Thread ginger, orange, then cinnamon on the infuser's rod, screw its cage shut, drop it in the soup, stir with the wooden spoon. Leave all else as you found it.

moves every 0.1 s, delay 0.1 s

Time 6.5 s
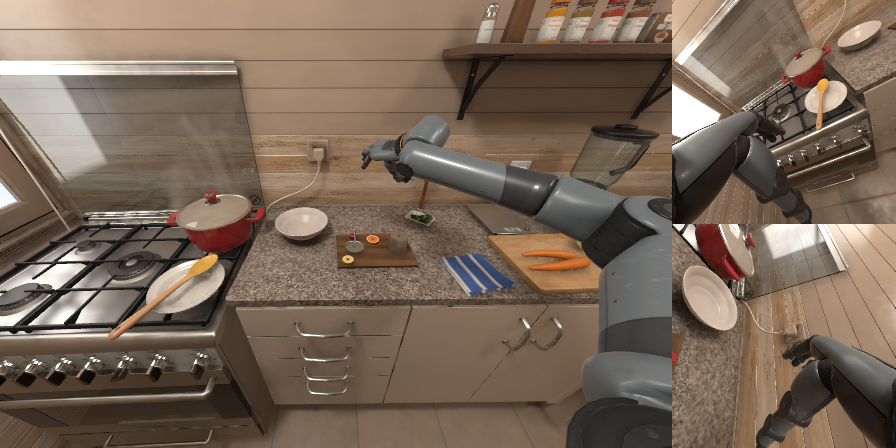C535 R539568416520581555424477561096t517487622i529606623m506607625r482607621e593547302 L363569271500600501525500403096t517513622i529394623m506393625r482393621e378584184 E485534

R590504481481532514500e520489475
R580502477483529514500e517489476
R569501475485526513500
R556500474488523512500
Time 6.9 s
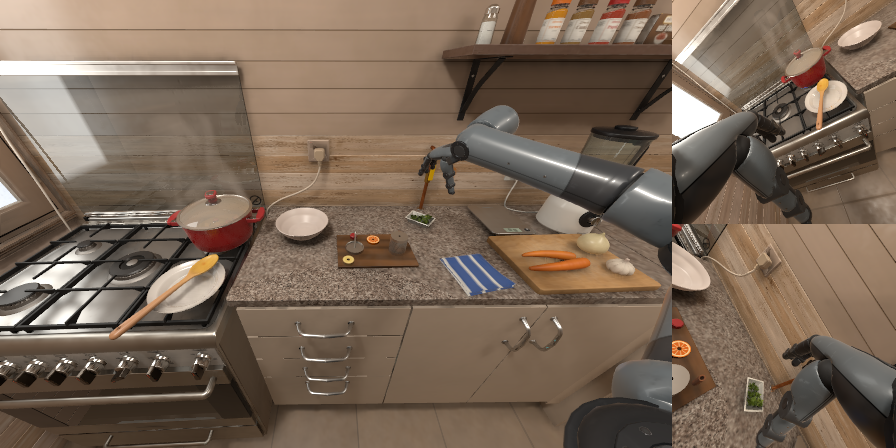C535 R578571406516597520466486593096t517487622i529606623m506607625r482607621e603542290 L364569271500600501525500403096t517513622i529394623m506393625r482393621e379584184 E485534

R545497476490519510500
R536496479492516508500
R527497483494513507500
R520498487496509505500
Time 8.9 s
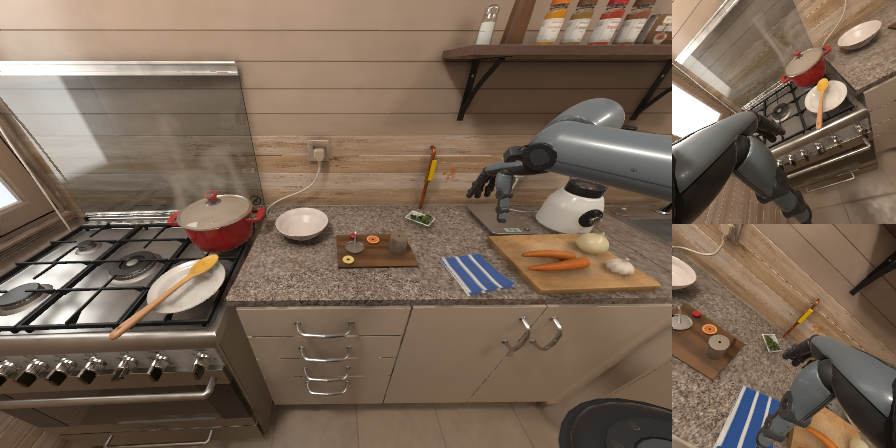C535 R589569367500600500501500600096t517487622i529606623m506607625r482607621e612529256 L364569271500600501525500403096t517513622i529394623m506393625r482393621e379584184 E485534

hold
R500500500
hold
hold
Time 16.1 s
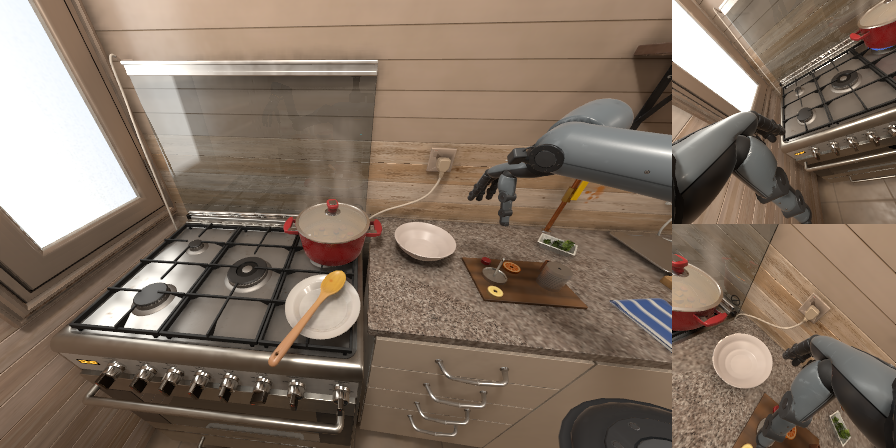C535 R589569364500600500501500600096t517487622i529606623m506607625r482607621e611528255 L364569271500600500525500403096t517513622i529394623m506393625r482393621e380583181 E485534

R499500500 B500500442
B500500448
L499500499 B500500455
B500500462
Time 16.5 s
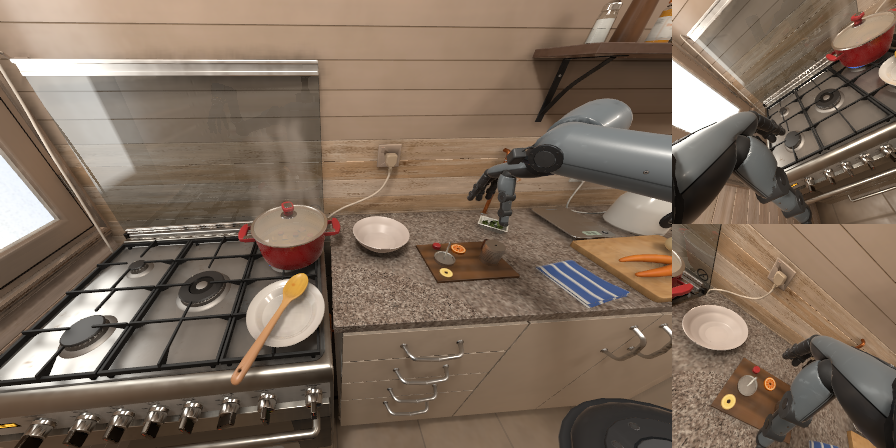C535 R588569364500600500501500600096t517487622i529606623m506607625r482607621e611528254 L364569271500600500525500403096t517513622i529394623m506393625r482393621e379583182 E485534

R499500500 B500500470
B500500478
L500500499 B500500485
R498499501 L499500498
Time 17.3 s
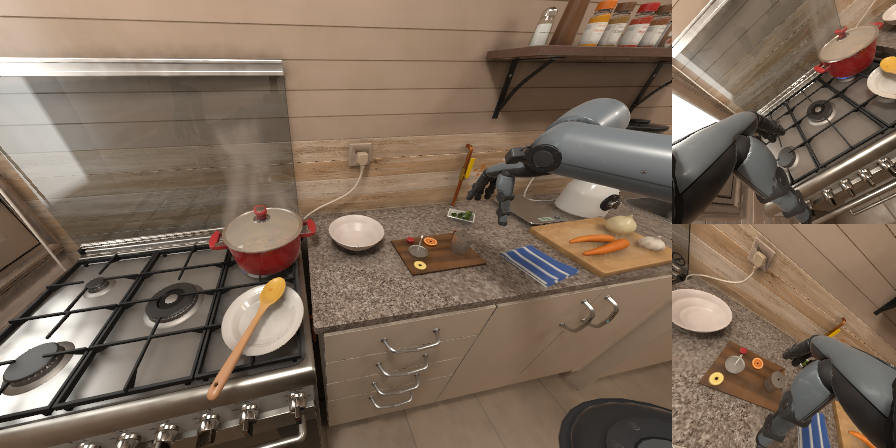C535 R588569365500600500501500600096t517487622i529606623m506607625r482607621e612528253 L364569271500600501525500403096t517513622i529394623m506393625r482393621e379584184 E485534

hold
hold
Rm500487500r500495501
Rm500461491r502473499
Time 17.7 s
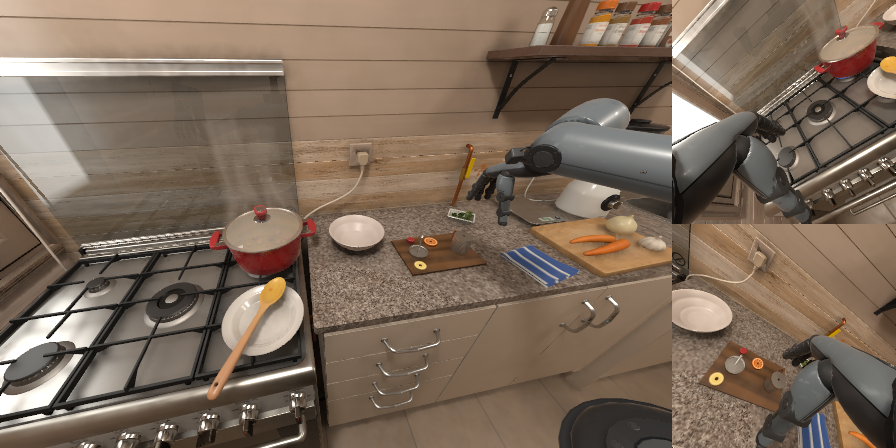C535 R588569365500600500501500600096t517487622i529606623m506607625r482607621e612528253 L364569271500600501525500403096t517513622i529394623m506393625r482393621e379584184 E485534

Ri500499500m500444469r505441478
Rm500455455r504442453
Rm500478462r502467453
Rr500491472
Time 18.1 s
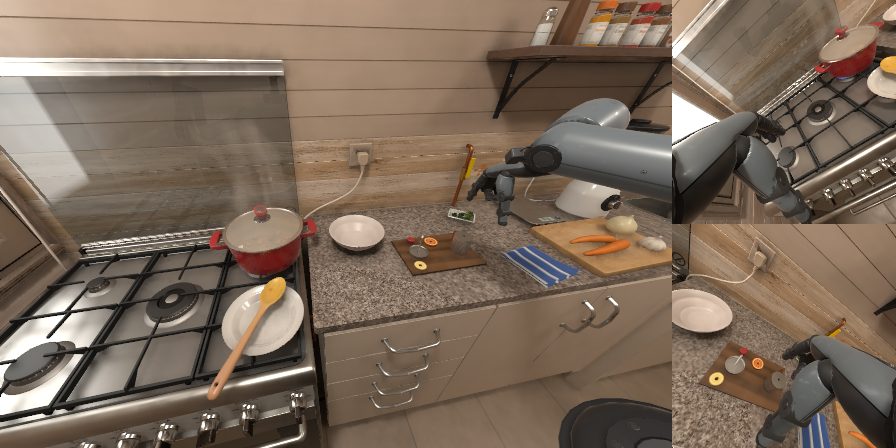C535 R588569365500600500501500600072t517487622i529605624m506546587r487542587e612528253 L364569271500600501525500403096t517513622i529394623m506393625r482393621e379584184 E485534

hold
Rr500500495
Rr500501496
Rr500501497 Le499507508
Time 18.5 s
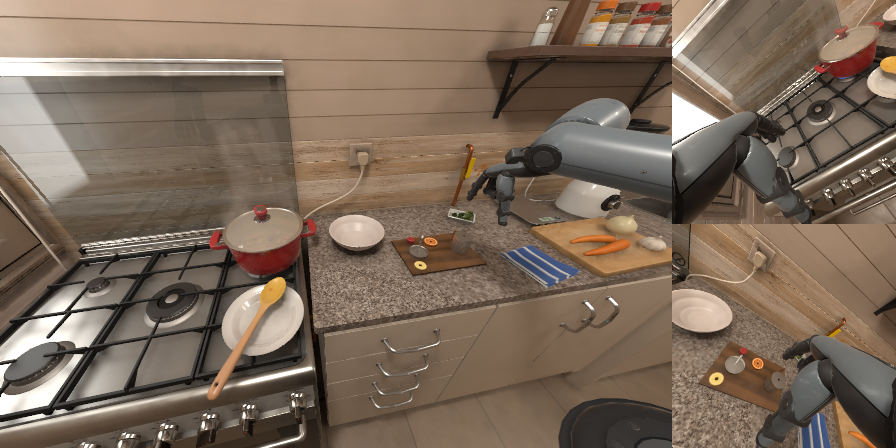C535 R588569365500600500501500600071t517487622i529605623m506544575r487540569e612528253 L364569271500600501525500403096t517513622i529394623m506393625r482393621e379584184 E485534

Le499514513
Rt500502500i500495501 Lt500499501i500501501m500502500r500502500e499514516
R498503501500496500500t500507502i499488502 L505501509t500493502i499507501m500507500r501507500e497510517
R495508503500492500500t500512502i499484498 L512501520500499500500t500489501i499511501m500512500r501512500e494501515
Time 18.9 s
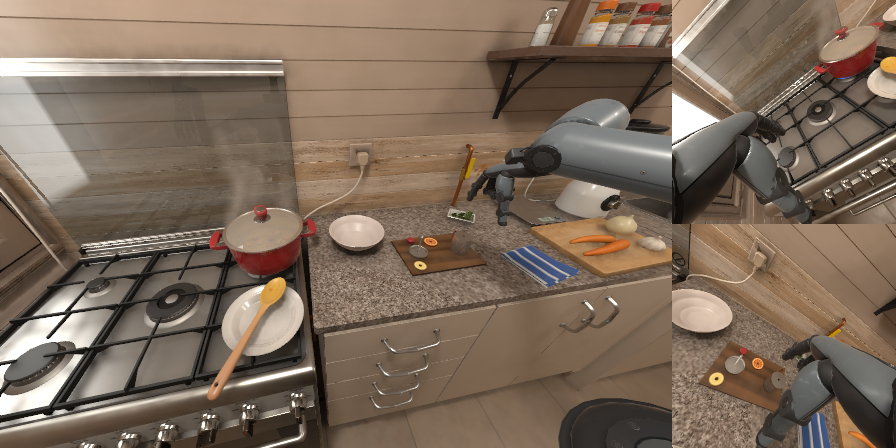C535 R588570365500600500500500600069t517488622i529602624m506544575r487540567e612528253 L364569271500600501524501403096t517512622i529396624m506394625r482395621e379588189 E485534

R492513505500488500500t500513501i499487495 L520502532501498501500t500486501i499514500m500512500r501512500
R490517507500484500500i499489489 L526502542501498501500t500488500i499512500m500512500r501512500
R489518507500481500500i499489487 L529502547501498500500t500497500i500501500m500501500r501507500
R488519507500481501500t500503495i500496493 L528502547502498500500t500485500i499508500m500506500r500506500
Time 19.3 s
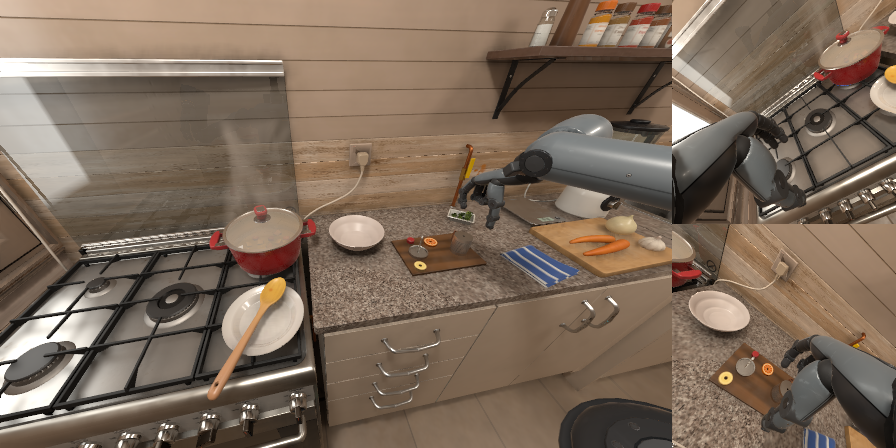C535 R584576367500600500479500598044t517502624i527582616m506544575r487540567e612529256 L373570286500600501527501404069t517496624i527412625m506409625r484410621e375585195 E485534

R488518507500481501500t500508490i500497495 L528503547503498501500t500496500i500503500m500504500r500502500
R488518507500481500500t500512485 L529503547503498501500t500489500i500506500m500504500r500502500
R489517506500483500500t500509493i500498499m500500499 L528502544t500504500i500499500m500502500
R490516505501484500500t500508502i499491497m500500497r500500498 L526502541502499500500e496444517
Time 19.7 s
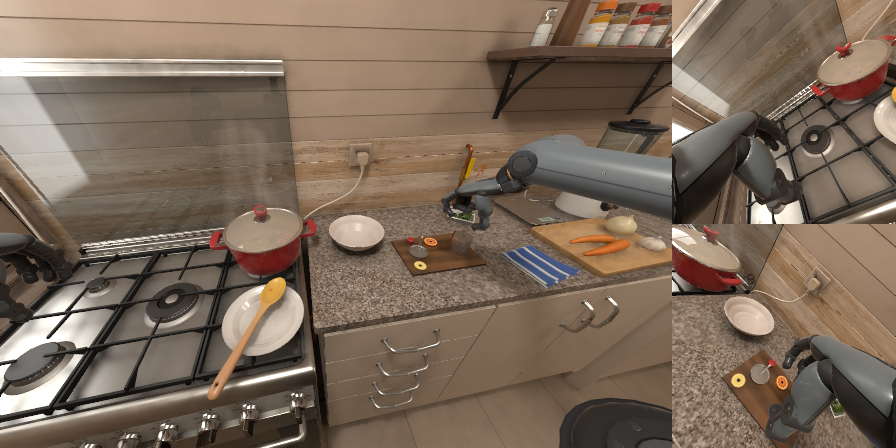C535 R579584370500600499452501588031t517513612i527577609m506544575r487540567e612532262 L386572307498600503530503405057t517487624i527416625m506413625r484414621e369569204 E485534

R492514505501486500500t500500498i500499500m500500499r500500499 L522501536503498500500e502443517
R494511504500489500500t500502497i500497499 L516500528e502466519
R494508503500491501500t500494498i501505501m500500502r500500501 L512500523502499499500e497500525
R493507502500491500500t500499498i500503500m500500501 L512501522502499499500e495522534
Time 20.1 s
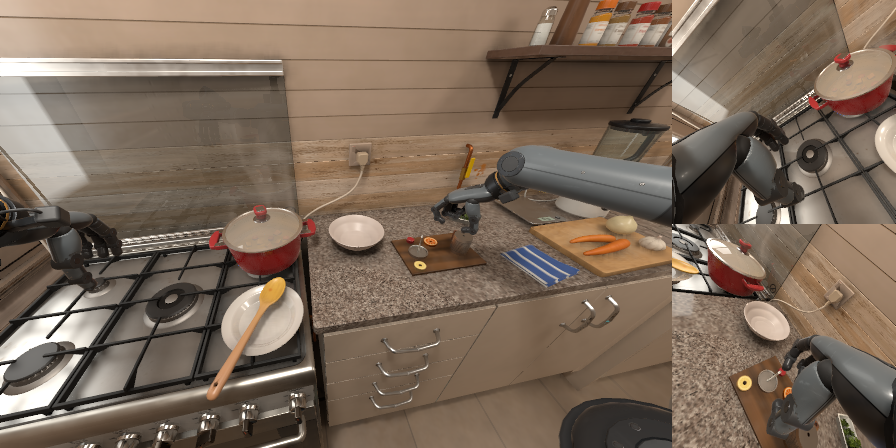C535 R575589372500600500436500577025t517517611i526573608m506544574r487540566e611534268 L394572320498600504532504405062t517492624i527414625m506414625r484414621e368547212 E485534

R493508503500491500500t500500497i500503501 L513502523502499500500e497530539
R492512505500488500500 L518503532502498500500
R491517506500484500500 L525503541501498500500
R490520507500482500500 L530502547501498501500
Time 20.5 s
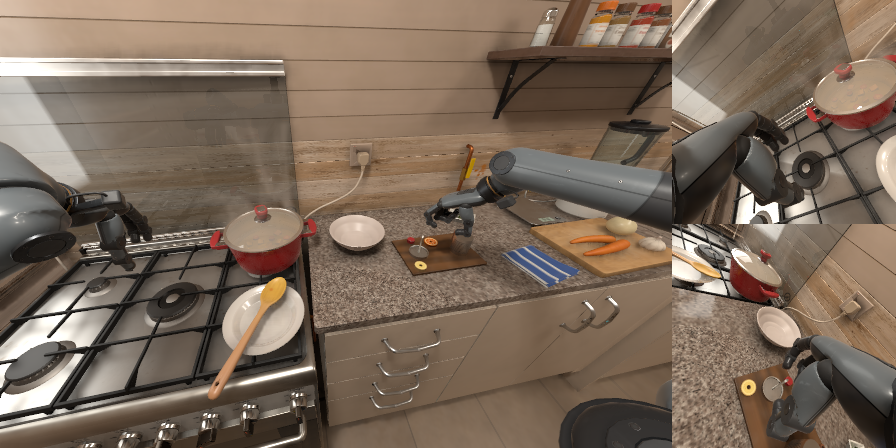C534 R572594374500600500424500565028t518516608i527577609m506544575r487540567e611536273 L402573333498600506534506406062t517493624i527414625m506414625r484414621e368558230 E485534

R490522508499482500500 L531503548502498501500
R488532507500486500500 L530503547502498501500
R488542506500491500500 L528503545502498501500
R489541505500495500500 L528502546502498500500
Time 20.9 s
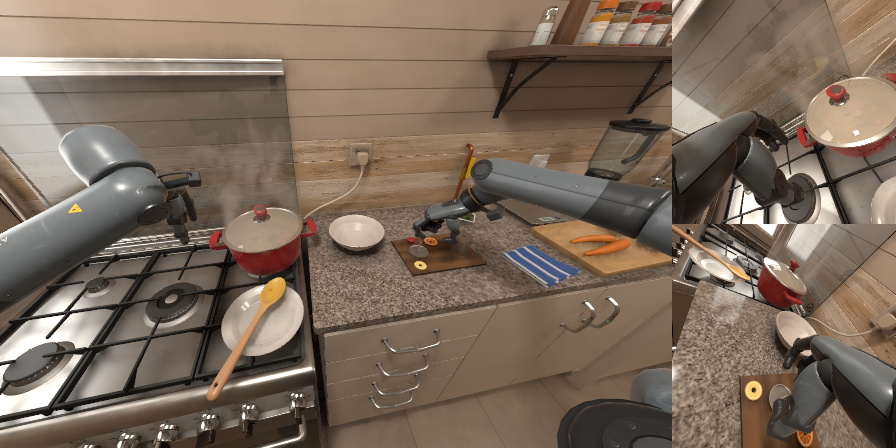C535 R567607377500600500411500545028t517516608i527577609m506544575r487540567e608542282 L415574354497600507537508407062t517493624i527414625m506414625r484414621e376564255 E485534

R493531504 L528502546502498500500
R497518502 L528503546502498500500
L527503546503498500500
R500500499 L527502546503498501500
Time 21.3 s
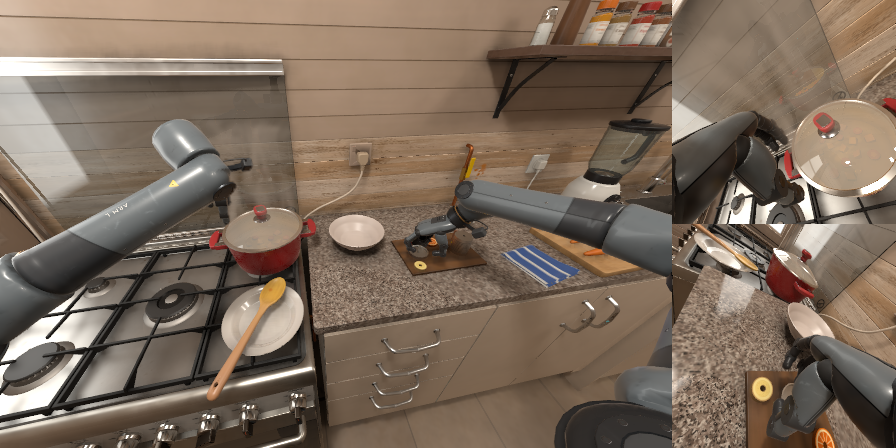C535 R565618378500600500410500543028t517516608i527577609m506544575r487540567e606547288 L428575374496600508540509409062t517493624i527414625m506414625r484414621e390563274 E485534

L527502545502498501500
L522503537502498500500
L516503528
L507501516
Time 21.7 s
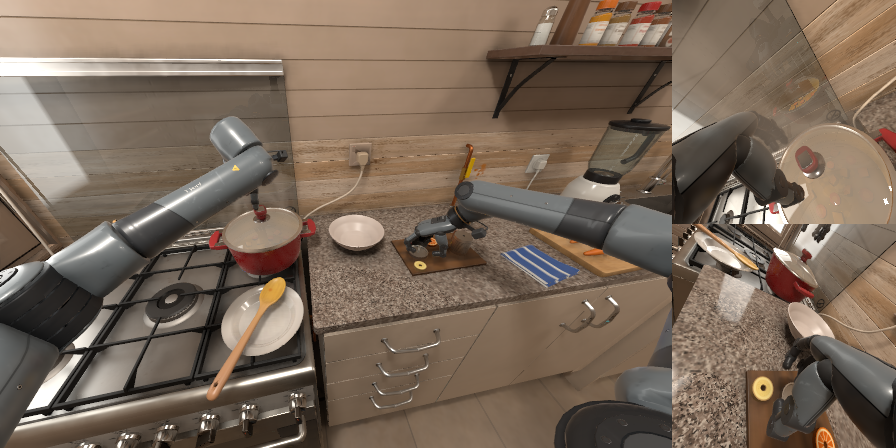C535 R565619378500600500410500543028t517516608i527577609m506544575r487540567e606547287 L439576392494599509542511410062t517493624i527414625m506414625r484414621e409559287 E485534

hold
L497500500
hold
hold
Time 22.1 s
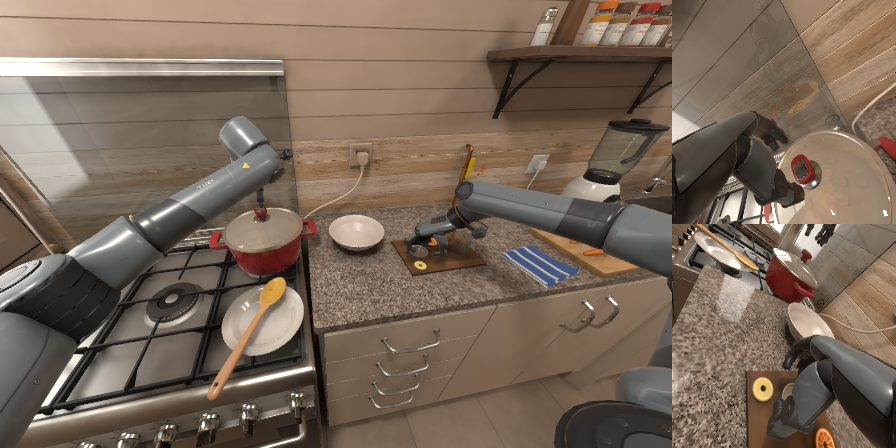C535 R565618378500600500410500543028t517516608i527577609m506544575r487540567e606547288 L441576395495599511542512410062t517493624i527414625m506414625r484414621e414558289 E485534

hold
R499509496
R498517493
R498520494e500502500
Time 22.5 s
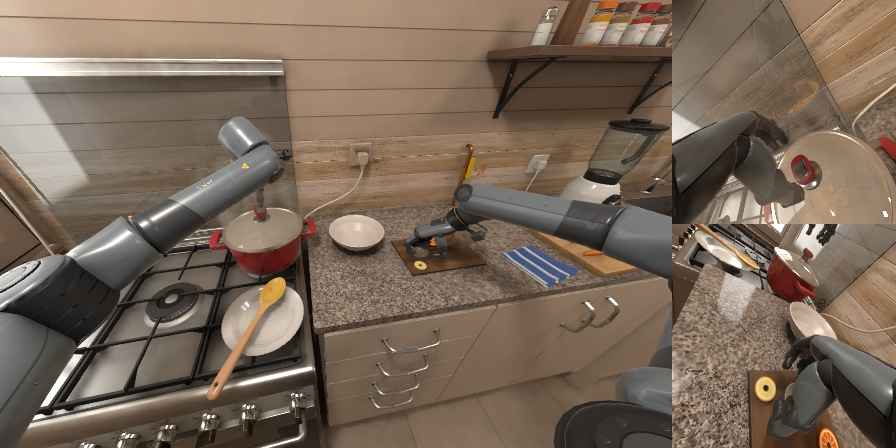C535 R564621377500600500410500543028t517516608i527577609m506544575r487540567e606548287 L441576394495599511542512410062t517493624i527414625m506414625r484414621e413558289 E485534

R499519497e499502502 Le497497499
R499514499e499503502
R500511499e499503502
R500509499
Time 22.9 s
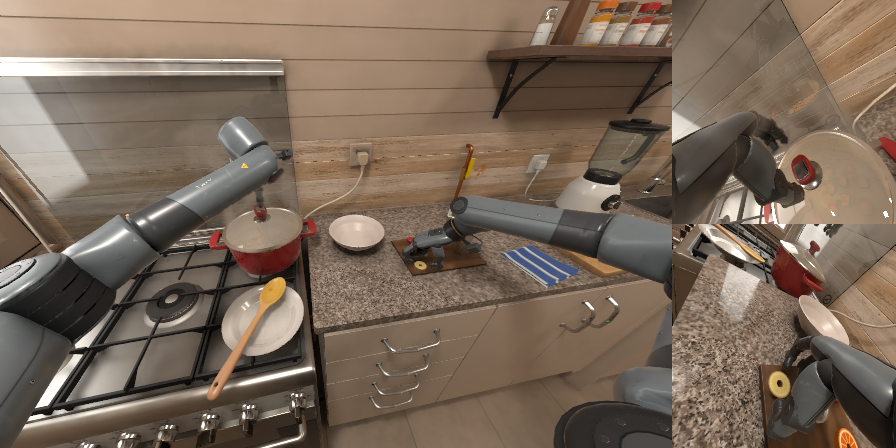C535 R564628376500600500410500543028t517516608i527577609m506544575r487540567e606549288 L440576394495599511542512410062t517493624i527414625m506414625r484414621e413558289 E485534

R500507500
R500504500
hold
hold
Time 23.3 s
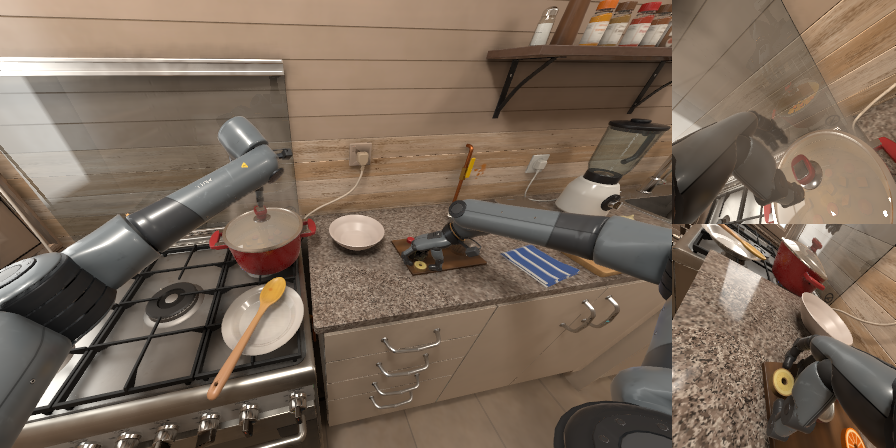C535 R564630376500600500410500543027t517516608i527576609m506544575r487540567e606550289 L440576395495599511542512410062t517493624i527414625m506414625r484414621e413557289 E485534

R500503500
R500505499
R501505499
hold
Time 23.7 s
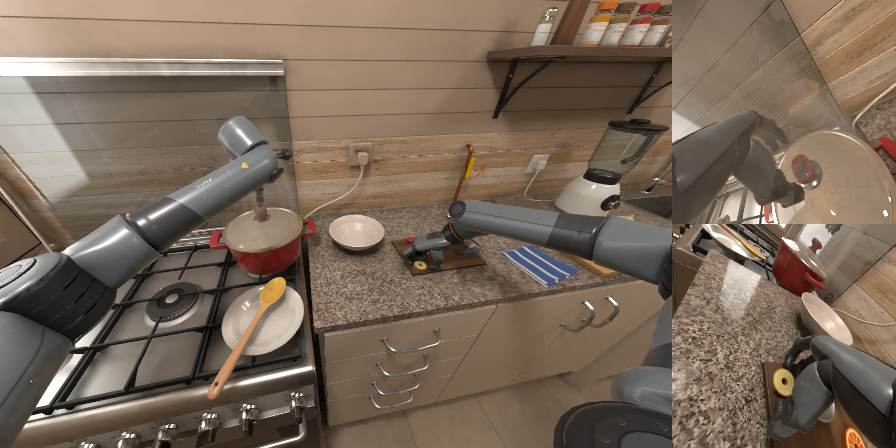C534 R564631377500600500410500543027t517516607i527576608m506544575r487540567e606550289 L440576395495599511542512410062t517493624i527414625m506414625r484414621e413558289 E485534

Ri500501501
hold
hold
R500504500
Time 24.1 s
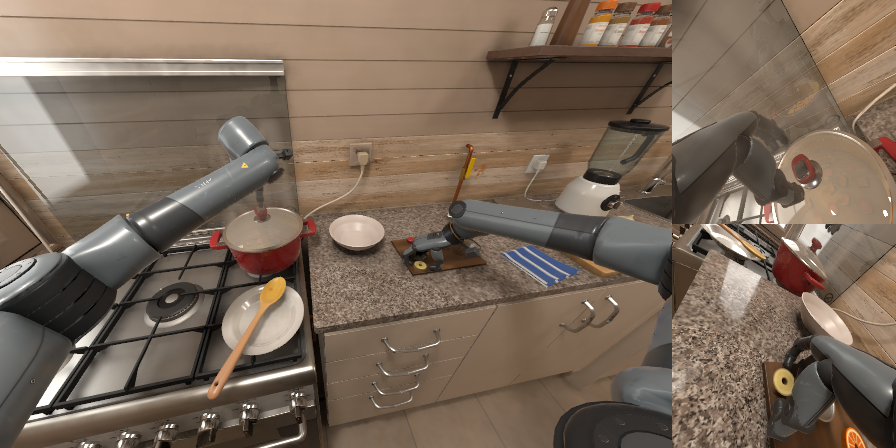C534 R564631377500600500410500543027t517516607i527576608m506544575r487540567e606550289 L440576395495599511542512410062t517493624i527414625m506414625r484414621e413558289 E485534

R500503500t500503500i500498501
Rt500505500i500496500
R500503499500500500500i500495500
R501503499t500504500
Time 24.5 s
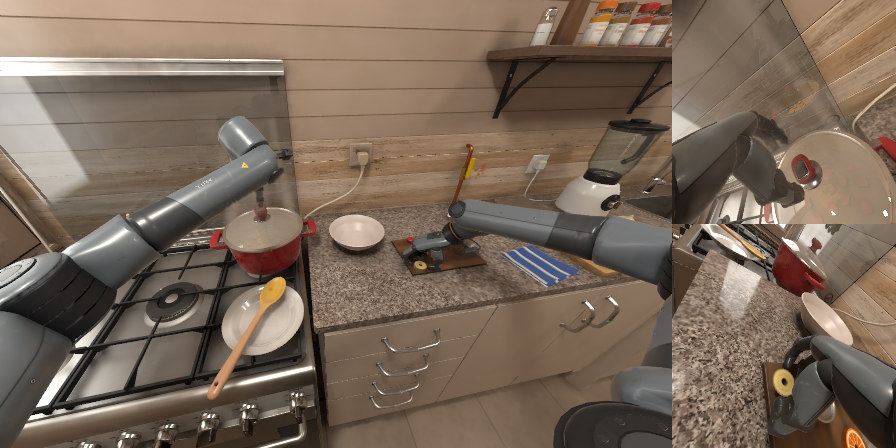C535 R564631376500600500410500543023t517519607i526574608m506544575r487540567e606550289 L440576395495599511542512410062t517493624i527414625m506414625r484414621e413558289 E485534

Ri500496501
Ri499496501
Rt500499500i500499500
Rt500501499i500497499m500500497r500500498
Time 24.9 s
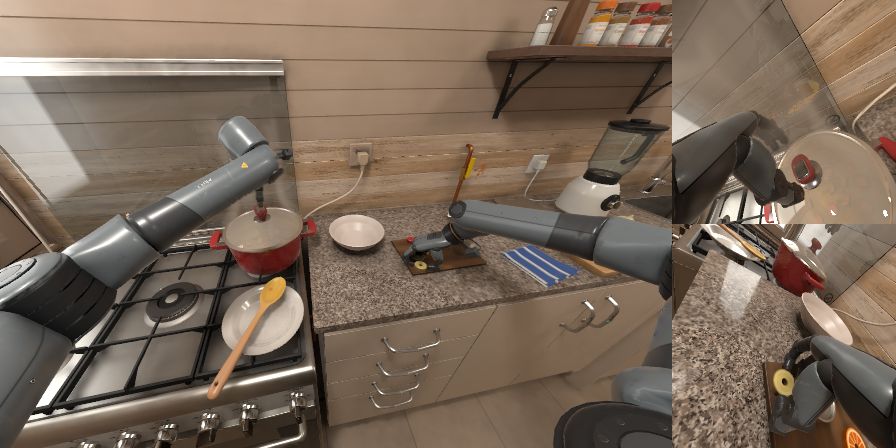C534 R564631376500600500410500543020t517521607i526571609m506544575r487540567e606550289 L440576395495599511542512410062t517493624i527414625m506414625r484414621e413558289 E485534

Rt501504499i500496498r500500497
Ri500496499m500500497r500500497
Rt500505500i499495499m500500497r500500497
Rm500500497r500500497
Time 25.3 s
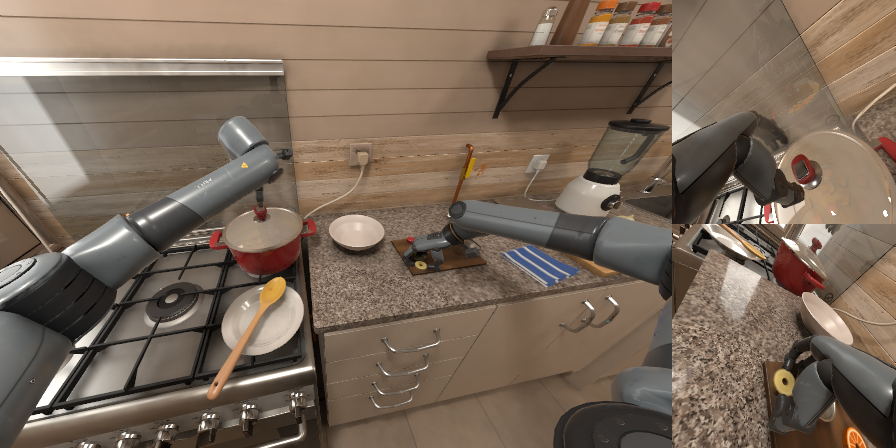C535 R564631376500600500410500543018t517522607i526570608m506544571r487540564e606550289 L440576395495599511542512410062t517493624i527414625m506414625r484414621e413558289 E485534

Rt500505500i499494499m500500497r500500497
R500501500
R500496500t501505499m500500497r500500497
R500489500
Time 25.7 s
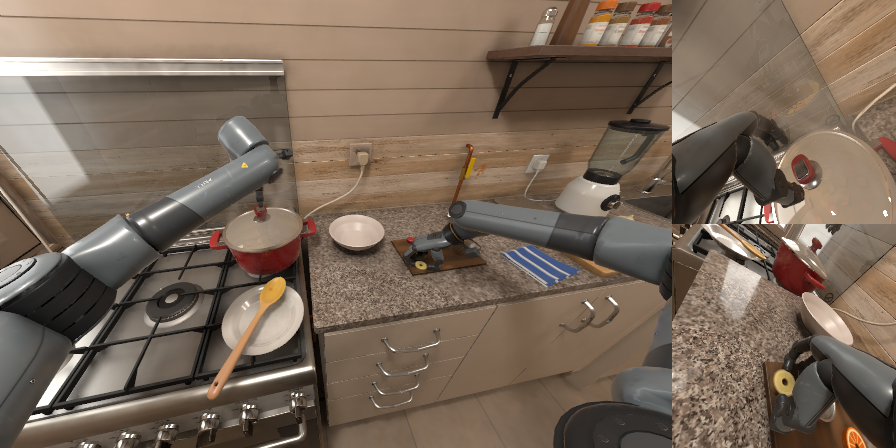C535 R564631376500600500410500543018t517522607i526569608m506544568r487540560e606550289 L440576395495599511542512410062t517493624i527414625m506414625r484414621e413557289 E485534

R500475501
R500463500t501505499m500500497r500501498
R500453501500501500500
R500452504500504500500
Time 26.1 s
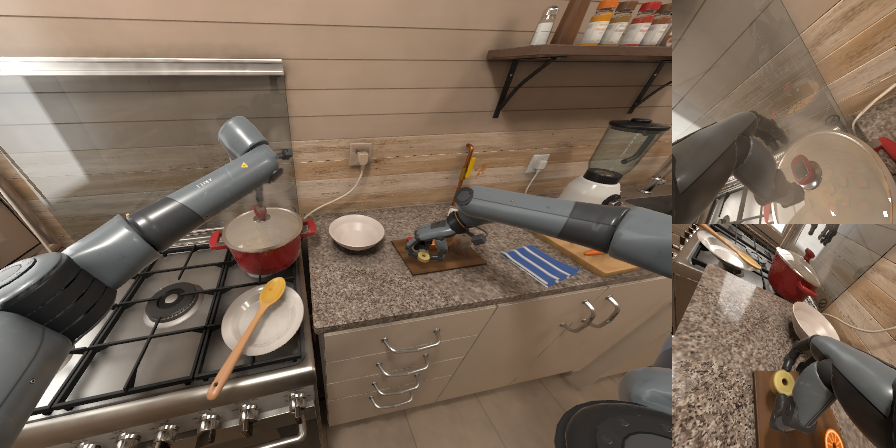C535 R564618376500600500410500543017t517523607i526569609m506544565r487541557e607547286 L440576394495599511542512410062t517493624i527414625m506414625r484414621e413557289 E485534

R502470510499510500500m500501499r500502499
R503489517499516500500
R503500521500518500500
R504502522501519500500
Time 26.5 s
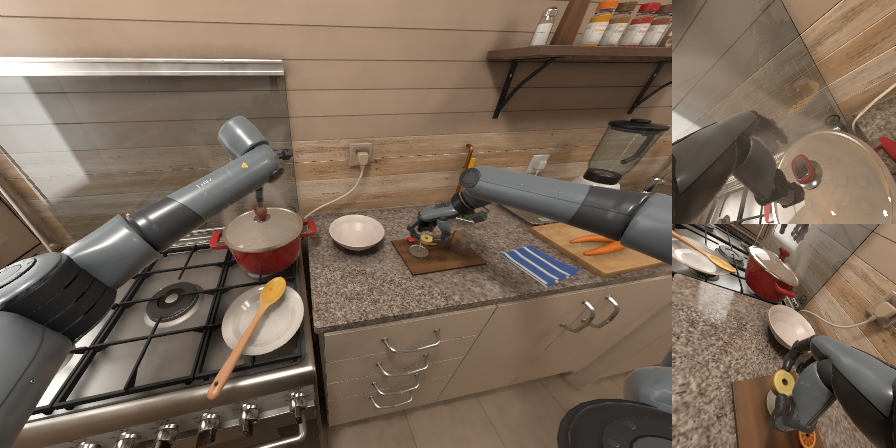C535 R565607382500600500419500559018t517523607i526569609m506545563r486543556e607543285 L440576395495599511542512410062t517493624i527414625m506414625r484414621e413557289 E485534

R504502520500519500500
R503502519500518500500e495499508
R502501516501515499500
R502501512501511499500
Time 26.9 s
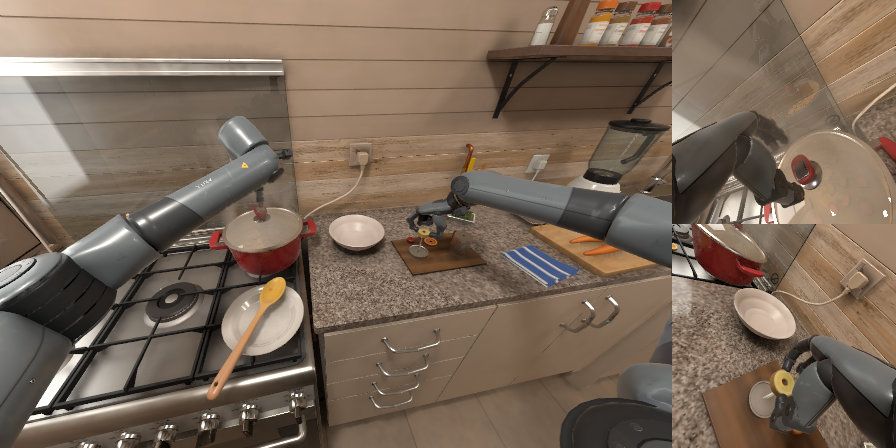C535 R567608390499600499438500578018t517523607i526569609m506545563r486543556e605544288 L440576395495599511542512410062t517493624i527414625m506414625r484414621e413558289 E485534

R501502506501506500500
R501500503
hold
hold
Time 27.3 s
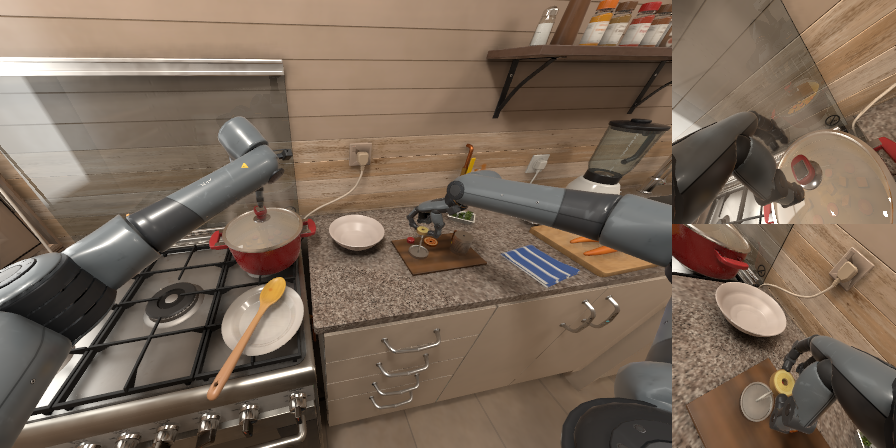C535 R567608393500600500444500583018t517523607i526569609m506545563r486543556e605544289 L440576394495599511542512410062t517493624i527414625m506414625r484414621e413558289 E485534

hold
R501503499
R503506499
R503507499
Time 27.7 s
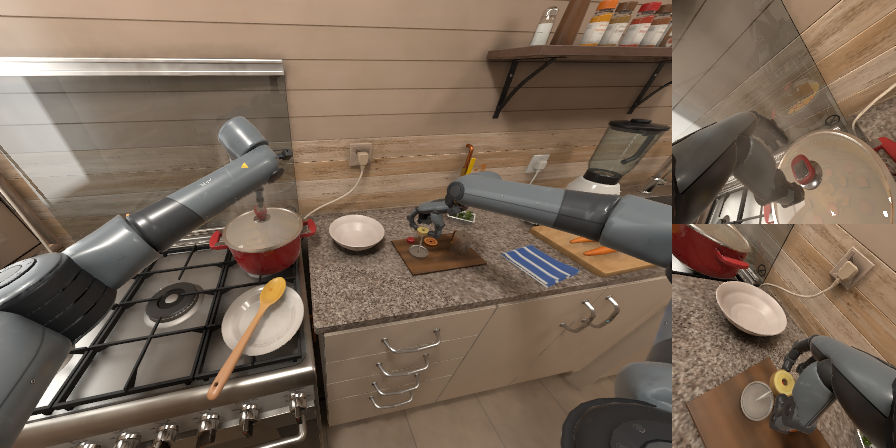C535 R567609393500600500444500583018t517523607i526569609m506545563r486543556e605544289 L440576394495599511542512410062t517493624i527414625m506414625r484414621e413558289 E485534

R501508499
R500508499 L500500500
R500509500
R500514500
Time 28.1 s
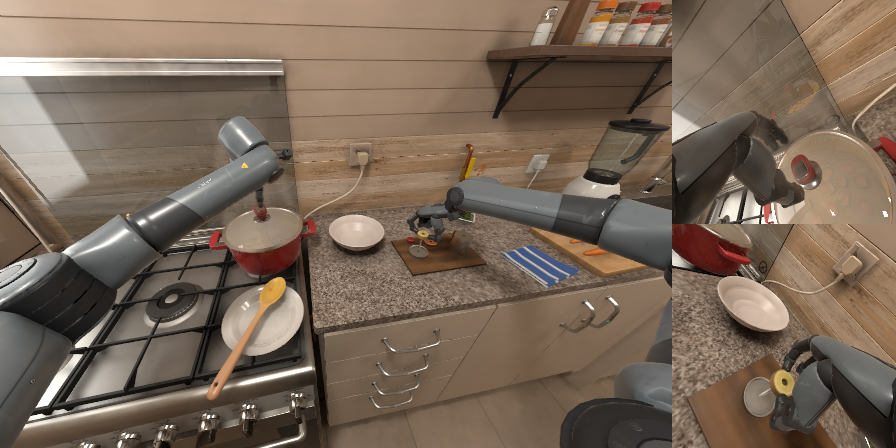C535 R568613393500600500444500583018t517523607i526569609m506545563r486543556e605545289 L440576395495599511542512410062t517493624i527414625m506414625r484414621e413558289 E485534

R500520500
R500525500
R500525500
R500521499
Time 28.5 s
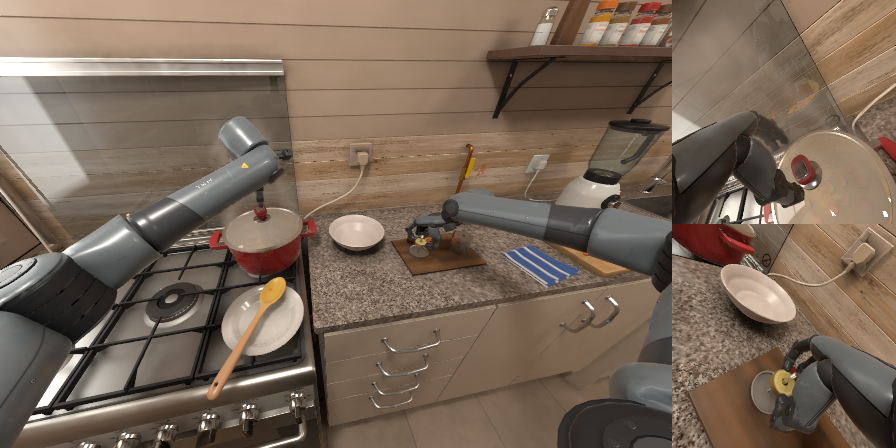C535 R568622393500600500444500583018t517523607i526569609m506545563r486543556e604548291 L440576395495599511542512410062t517493624i527414625m506414625r484414621e413558289 E485534

R499515500t501504499i500495499
R500508500t500501500i500498500
Rt500499500i500501500
R500500499t500498500
